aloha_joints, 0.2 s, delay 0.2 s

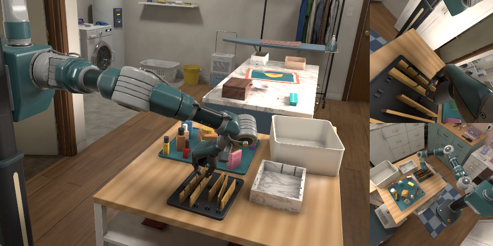R joints 76 117 -106 69 143 -93 -149, 130 -611 68, 23 7 -97, 7 99 9, 1, tips 15 35 124, 16 59 125, 6 44 74, -10 40 66, -22 39 59. Torso joints 661. Base. Camera -800 -883 618, 87 32 -37, 36 -93 4
[1.322, 2.037, -1.841, 1.196, 2.496, -1.631, -2.599, 0.01, 0.015, 0.035, 0.124, 0.016, 0.059, 0.125, 0.006, 0.044, 0.074, -0.010, 0.040, 0.066, -0.022, 0.039, 0.059, 0.661, 0.000, 0.000, 0.000]

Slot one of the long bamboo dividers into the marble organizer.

[1.326, 2.033, -1.854, 1.194, 2.496, -1.622, -2.605, 0.02, 0.015, 0.035, 0.124, 0.016, 0.060, 0.126, 0.007, 0.043, 0.074, -0.010, 0.040, 0.066, -0.021, 0.039, 0.059, 0.661, 0.000, 0.000, 0.000]
